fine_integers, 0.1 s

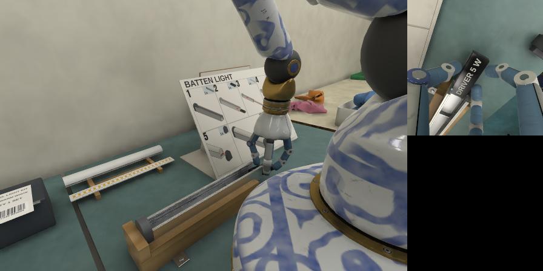R 163 -284 53, 6 -2 -100, -77 64 -6, 37, tips 0 -31 147, 19 14 145, -20 14 145. Base. Camera 218 228 351, 19 -90 -38, -98 -19 -5
16329,-28440,5328,-13151,27991,-732,3668,0,-3092,14678,1888,1425,14529,-1972,1445,14495,0,0,0

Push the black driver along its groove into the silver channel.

16334,-28441,5330,-13251,27898,-610,4437,0,-3103,14679,2588,1625,14629,-2572,1545,14595,-2,-3,-2
